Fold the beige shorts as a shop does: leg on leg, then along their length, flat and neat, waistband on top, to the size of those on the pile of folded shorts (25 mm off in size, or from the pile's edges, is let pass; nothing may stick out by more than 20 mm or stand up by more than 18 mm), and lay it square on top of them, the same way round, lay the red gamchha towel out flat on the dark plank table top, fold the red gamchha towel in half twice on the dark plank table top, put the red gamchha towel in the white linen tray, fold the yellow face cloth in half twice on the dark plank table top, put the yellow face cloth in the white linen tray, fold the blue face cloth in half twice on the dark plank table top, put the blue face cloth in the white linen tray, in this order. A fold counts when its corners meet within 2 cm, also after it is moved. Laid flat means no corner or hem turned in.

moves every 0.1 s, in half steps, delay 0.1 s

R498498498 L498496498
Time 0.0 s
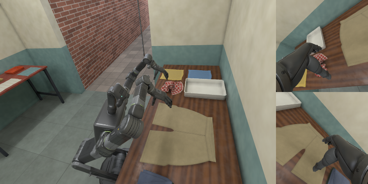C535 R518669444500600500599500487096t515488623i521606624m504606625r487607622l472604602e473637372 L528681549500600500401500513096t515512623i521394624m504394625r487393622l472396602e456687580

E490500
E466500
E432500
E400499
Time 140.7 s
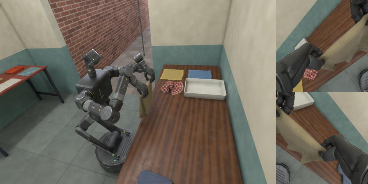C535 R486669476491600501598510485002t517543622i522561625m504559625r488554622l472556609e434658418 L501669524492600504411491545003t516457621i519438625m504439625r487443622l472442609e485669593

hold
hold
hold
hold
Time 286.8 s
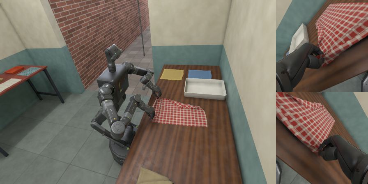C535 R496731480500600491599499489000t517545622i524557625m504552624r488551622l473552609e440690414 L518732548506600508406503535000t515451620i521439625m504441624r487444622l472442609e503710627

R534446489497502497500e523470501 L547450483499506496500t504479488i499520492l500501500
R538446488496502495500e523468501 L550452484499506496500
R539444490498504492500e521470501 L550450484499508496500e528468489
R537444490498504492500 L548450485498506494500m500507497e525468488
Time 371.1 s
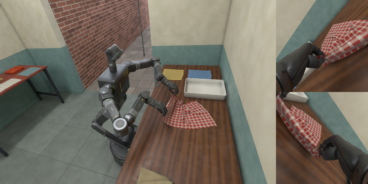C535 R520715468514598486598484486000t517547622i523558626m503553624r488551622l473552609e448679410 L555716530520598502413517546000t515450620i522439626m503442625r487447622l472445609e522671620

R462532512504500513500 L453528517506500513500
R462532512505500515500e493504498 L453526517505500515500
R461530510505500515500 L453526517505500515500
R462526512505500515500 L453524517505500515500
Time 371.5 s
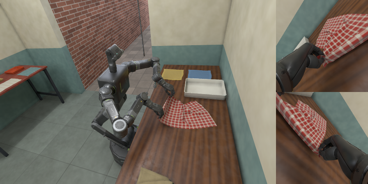C535 R513722470505599489599493486000t517547622i523558626m503553624r488551622l473552609e446681410 L545722533511599506412507547000t515450620i522439626m503442625r487447622l472445609e521673622

R466522511504500513500 L460520513504500513500
R475514508503500510500 L470514510503500510500
R487506504502500506500 L483506505502500506500
hold
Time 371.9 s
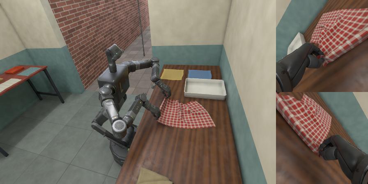C535 R506727472496600492599502486000t517547622i523558626m503553624r488551622l473552609e445682410 L537727536502600508412498547000t515450620i522439626m503442625r487447622l472445609e520675623

hold
R498498501
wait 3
R497498499 L499500498
hold
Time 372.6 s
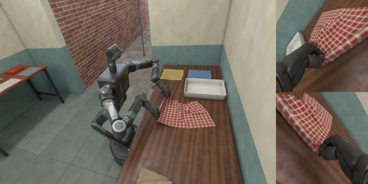C535 R505727472495600493599504486000t517547622i523558626m503553624r488551622l473552609e445683410 L537727536501600509412496547000t515450620i522439626m503442625r487447622l472445609e520675623

hold
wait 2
R498502501501500502500 L496498501501500502500
R498504501501500504500 L496500501502500506500
R499508503502498508500 L498504501502500508500
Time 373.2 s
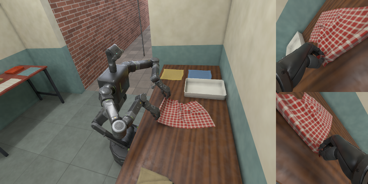C535 R505728472494600493599505486000t517547622i523558626m503553624r488551622l473552609e445683409 L536727536500600509412495547000t515450620i522439626m503442625r487447622l472445609e521675623

R499510503504498511500 L499506503503500510500
R500512500504500511500 L499508503504500511500
R500512500503500510500 L499508503504500511500
R498514501503500510500 L500510500503500510500e505496494
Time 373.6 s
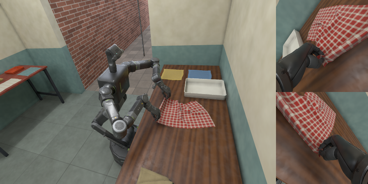C535 R505730472488599495598512487000t517547622i523558626m503553624r488551622l473552609e445683410 L536729536493599511412488546000t515450620i522439626m503442625r487447622l472445609e521675622

R498514501502500508500 L500512500502500508500
R502514499502500506500 L504512499502500506500
R508514498502500506500 L506512498502500506500
R515516495502500506500 L514514498502500506500
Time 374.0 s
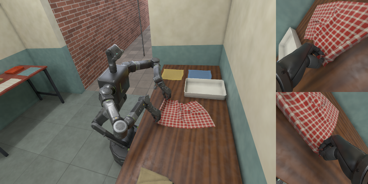C535 R505733472483598497598517487000t517547622i523558626m503553624r488551622l473552609e446684410 L537732536488598513413483546000t515450620i522439626m503442625r487447622l472445609e521675621

R521516493501500504500 L521516493
R525514492 L525518492501500502500
R523514493 L523518493
R521512493497500499500e508498504 L522514495499500498500
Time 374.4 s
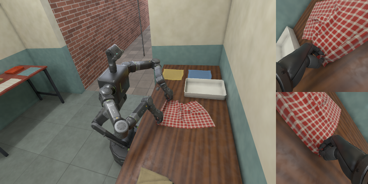C535 R510737471480598498597520487000t517547622i523558626m503553624r488551622l473552609e447685411 L541735535485598514414480546000t515450620i522439626m503442625r487447622l472445609e522676619

R517512495496500495500 L519514494498500494500
R515508495497500490500 L517512495497500490500
R513510496496500489500 L513514496496500489500
R511506496496500489500 L511510496496500489500
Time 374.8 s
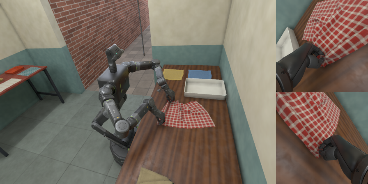C535 R514739470484599496598516487000t517547622i523558626m503553624r488551622l473552609e448686412 L545738533489599513413484547000t515450620i522439626m503442625r487447622l472445609e522678618

R508504498497500490500 L508508498496500489500
L504502499
R500500500
R498498501499500498500
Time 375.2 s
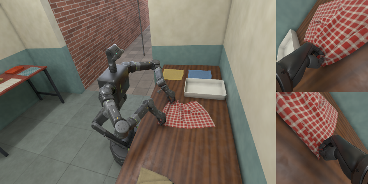C535 R515740469489599494599511487000t517547622i523558626m503553624r488551622l473552609e448687412 L547740533495599511412490547000t515450620i522439626m503442625r487447622l472445609e522679618

hold
hold
hold
R496498501 L493498504
R493498504 L487498506
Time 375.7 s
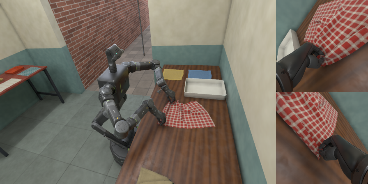C535 R515740469489599494599510487000t517547622i523558626m503553624r488551622l473552609e447687412 L547740533495599511412490547000t515450620i522439626m503442625r487447622l472445609e522679618

R485496507 L480498509
R481496506501500502500 L473498508
R477496507 L471498509
R477498507 L470498510500498500500
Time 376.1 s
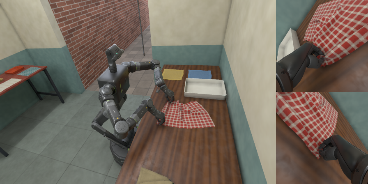C535 R513740470489599494599510487000t517547622i523558626m503553624r488551622l473552609e447687412 L543740534495599511412490547000t515450620i522439626m503442625r487447622l472445609e521680620

R477498507500502500500 L470498512
R475498508 L470498510e499496509
R475498508 L471498509
R473498508 L471498509
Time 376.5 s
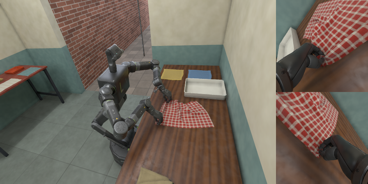C535 R509740471489599494598511486000t517547622i523558626m503553624r488551622l473552609e445688411 L538740536495599511412490546000t515450620i522439626m503442625r487447622l472445609e520680621

R473498508499500498500 L470498510
R473500508 L470500510499500498500
R471500509499500496500 L468500510
R471500509499500496500 L470500510499500496500
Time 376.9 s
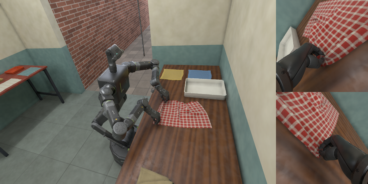C535 R504740473489599494599510486000t517547622i523558626m503553624r488551622l473552609e444688411 L532740538495599511412491546000t515450620i522439626m503442625r487447622l472445609e519680623

R475500508e490498495 L475500508
R481500506499500498500e494496495 L481500506499500498500
hold
R494500502
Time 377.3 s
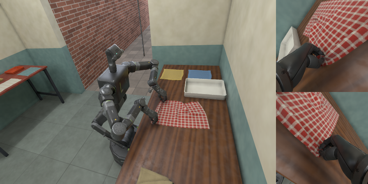C535 R500740474492599494599507486000t517547622i523558626m503553624r488551622l473552609e442688410 L528740539497599510412493546000t515450620i522439626m503442625r487447622l472445609e518681624

hold
hold
R498496501501498502500 L498496501500502500500
R498492501501494502500 L498492501501504502500
R500488500503492503500 L499486498500508506500
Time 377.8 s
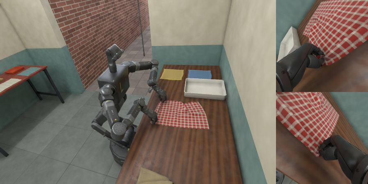C535 R499740474491599494599508486000t517547622i523558626m503553624r488551622l473552609e442688410 L527740539497599510412493546000t515450620i522439626m503442625r487447622l472445609e518682624

R500486500504492505500 L501484497501508508500
R499486498504494505500 L502484499502508506500
R500488500502494506500 L500486500501506504500
R500490500501496504500 L498490501501506504500
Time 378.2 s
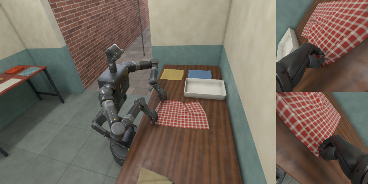C535 R499738474488599495599511491000t517547622i523558626m503553624r488551622l473552609e441686409 L527738539493599511415489551000t515450620i522439626m503442625r487447622l472445609e519679625

R498494501501496502500 L496492501
R490496503 L490496503
R483498505 L483498505
R477498507 L475498508
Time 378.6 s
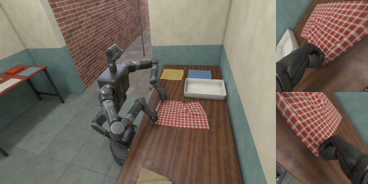C535 R499737474487599495599513494000t517547622i523558626m503553624r488551622l473552609e441685409 L527736539492599512416487553000t515450620i522439626m503442625r487447622l472445609e519678626

R473498508 L471498509
R475500508 L471498509
R477502507 L476502510
R481506506499500498500 L480508509499500498500e497502505
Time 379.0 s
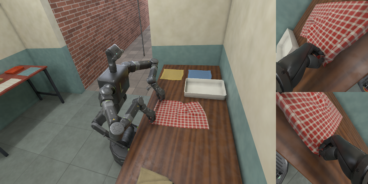C535 R494737476487599495599513494000t517547622i523558626m503553624r488551622l473552609e440686408 L522736540492599512416487553000t515450620i522439626m503442625r487447622l472445609e518679626

R483510505499500496500 L481512506499500496500e497506505
R487512504499500496500 L483512505498500494500e497508503
R490508503499500496500 L487510504
R495504504 L492506502499500498500
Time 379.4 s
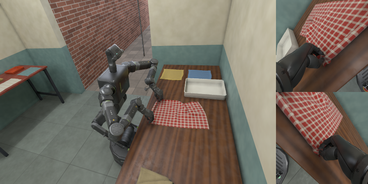C535 R491739476489599495599511494000t517547622i523558626m503553624r488551622l473552609e438688408 L518738542494599511416489553000t515450620i522439626m503442625r487447622l472445609e517680627

hold
hold
hold
B499500500
